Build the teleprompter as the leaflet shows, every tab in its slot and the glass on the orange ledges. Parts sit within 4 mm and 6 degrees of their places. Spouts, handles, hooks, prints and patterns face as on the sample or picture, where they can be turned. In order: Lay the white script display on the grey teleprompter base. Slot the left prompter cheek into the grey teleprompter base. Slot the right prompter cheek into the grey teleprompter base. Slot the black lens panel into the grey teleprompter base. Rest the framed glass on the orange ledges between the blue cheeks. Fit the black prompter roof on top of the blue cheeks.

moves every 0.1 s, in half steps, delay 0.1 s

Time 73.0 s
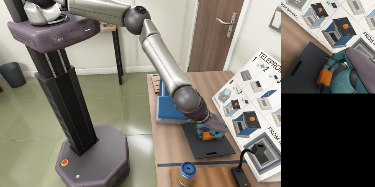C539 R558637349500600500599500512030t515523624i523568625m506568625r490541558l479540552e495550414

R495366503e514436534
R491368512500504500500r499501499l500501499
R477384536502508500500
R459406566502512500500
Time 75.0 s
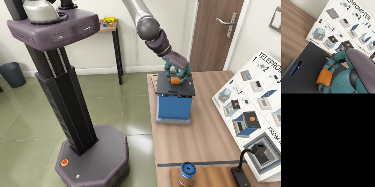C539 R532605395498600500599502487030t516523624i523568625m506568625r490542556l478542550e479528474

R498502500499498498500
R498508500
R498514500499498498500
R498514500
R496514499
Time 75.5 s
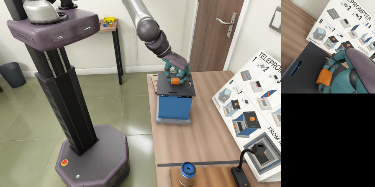C539 R533607395499600499599500488030t516523624i523568625m506568625r490542556l478542550e479530474

R498512500
R498508500
hold
hold
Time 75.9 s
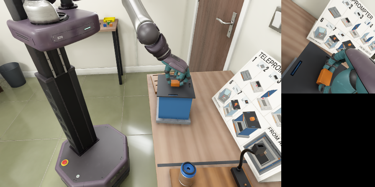C539 R533609394500600499599500488030t515523624i523568625m506568625r490542556l478542550e479531474

R496506501
R496512501
R494516501
R494514499e495520503
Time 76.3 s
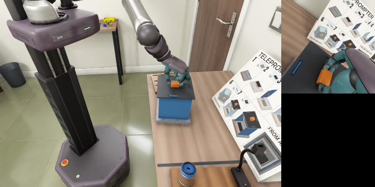C539 R533610395500600499599500489030t515523624i523568625m506568625r490542556l478542550e479531474

R494518499e496522501
R494522499e496522501
Re498514500
hold
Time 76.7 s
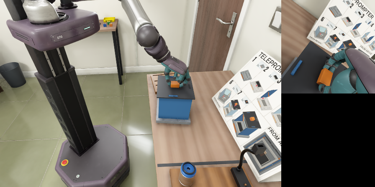C539 R533611395500600499599499489030t515523624i523568625m506568625r490542556l478542550e478533474

R494508499
R496498499
R496496499
hold
hold
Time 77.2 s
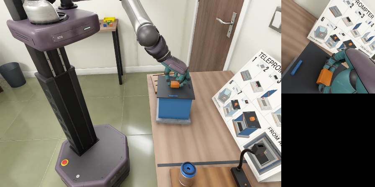C539 R533611395500600499599500489030t515523624i523568625m506568625r490542556l478542550e479533474

hold
R496500499t501513497i499493498m500494498
Rt500499500i500499500m500499500
Rt500498500i500502500m500502500
Rt500496500i500504500m500504500
Rt500491500i500511500m500511500r500499502l500499501
Rt500480500i500523499m500523500r501497503l501498505
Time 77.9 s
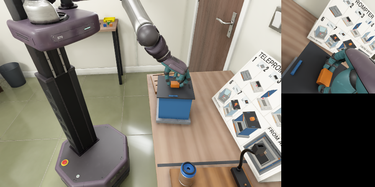C539 R533611395500600499599500489036t516520624i524571625m506571625r490542556l478542550e479533474

Rt500484500i500518500m500518500r500499506l500499504
Rr500499504l501498504
Rr500500503l501499504
Rr500500502l501499504
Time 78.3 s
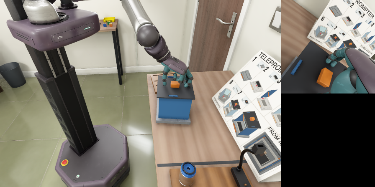C539 R532611395500600499599500489075t515502624i524592625m507592625r490540562l478539556e479533474

Rr500500502
Rr500500502
R498490500r500500502l500500501
R498478500r500500502
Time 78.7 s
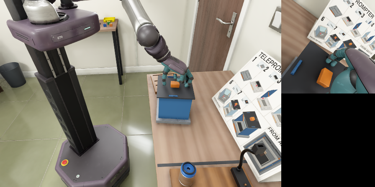C539 R532611395500600499599500489075t515502624i524592625m507592625r490540565l479539559e479532474

R492458498
R484440498e496466509
R465428500e490458514
R443422498e485458521
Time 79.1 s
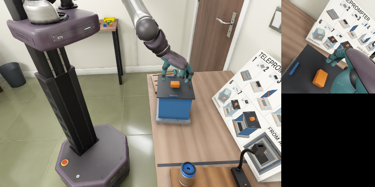C539 R531604394500600499599500489075t515502624i524592625m507592625r490540566l479539560e479529475

R426424498e482458522
R422432497
R433444498
R449458498
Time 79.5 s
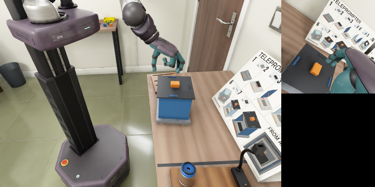C539 R520592394500600499599500488075t515502624i524592625m507592625r490540566l479539560e476522478

R467472498
R482486500
hold
hold
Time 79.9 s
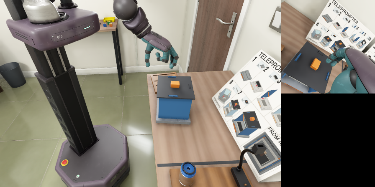C539 R515587394500600499599500489075t515502624i524592625m507592625r490540566l479539560e475518479

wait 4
R497500497
hold
hold
R498498500
hold
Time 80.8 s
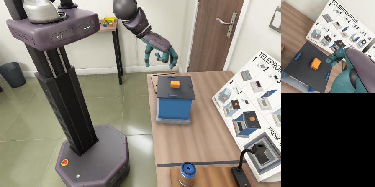C539 R515587394500600499599500489075t515502624i524592625m507592625r490540566l479539560e475518479

hold
hold
hold
hold
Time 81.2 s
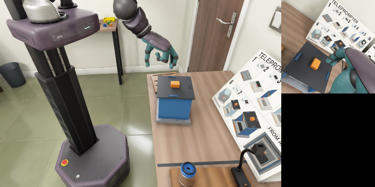C539 R515587394500600499599500489075t515502624i524592625m507592625r490540566l479539560e475518479

hold
hold
hold
hold
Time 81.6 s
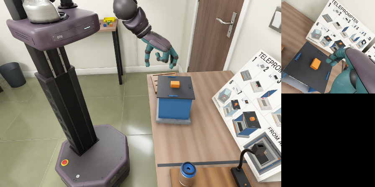C539 R515587394500600499599500489075t515502624i524592625m507592625r490540566l479539560e475518479

done
